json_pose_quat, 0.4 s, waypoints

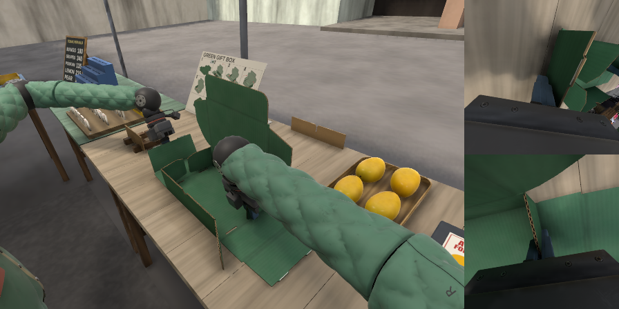R 641 -125 17, 26 1 -97, 0 -100 -1, 3. L 615 241 35, -1 -50 -87, 0 -87 50, 0. Base. Camera 298 -484 513, 53 66 -53, 76 -65 -5
{"right": {"position": [0.641, -0.125, 0.017], "rotation": [0.007, -0.991, 0.000, -0.131], "gripper": 0.003}, "left": {"position": [0.615, 0.241, 0.035], "rotation": [0.260, 0.966, -0.002, -0.003], "gripper": 0.000}, "base": [0.000, 0.000, 0.000]}

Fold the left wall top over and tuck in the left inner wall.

{"right": {"position": [0.642, -0.125, 0.003], "rotation": [-0.001, -0.991, -0.003, -0.131], "gripper": 0.000}, "left": {"position": [0.615, 0.216, 0.071], "rotation": [0.293, 0.956, -0.003, 0.000], "gripper": 0.020}}
